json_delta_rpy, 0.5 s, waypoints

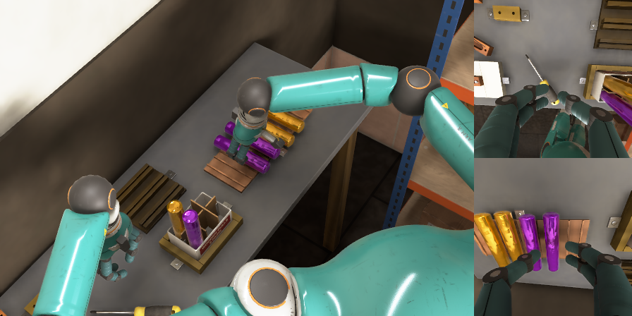R 534 158 88, 24 6 -97, -65 75 -12, 38, tips 0 -28 145, 12 27 146, -12 27 147. L 277 460 158, 0 1 -100, 64 -77 -1, 13, tips 0 16 146, 12 -15 146, -12 -14 147. Base. Camera -278 298 1190, 58 -8 -81, -22 -97 -6

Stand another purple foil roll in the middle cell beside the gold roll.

{"right": {"position": {"x": 13.0, "y": 1.2, "z": -52.0}, "rotation": {"roll": -0.1, "pitch": -0.3, "yaw": -0.1}, "grip": 0.29, "thumb": {"thumb_x": 0.0, "thumb_y": 0.2, "thumb_z": 0.0}, "index": {"index_x": 0.0, "index_y": 0.1, "index_z": -0.1}, "middle": {"middle_x": 0.0, "middle_y": 0.1, "middle_z": -0.1}}, "left": {"position": {"x": -0.1, "y": -0.2, "z": 0.2}, "thumb": {"thumb_x": 0.0, "thumb_y": 0.7, "thumb_z": 0.6}, "index": {"index_x": 0.0, "index_y": -0.3, "index_z": -0.2}, "middle": {"middle_x": 0.0, "middle_y": -0.3, "middle_z": -0.2}}}
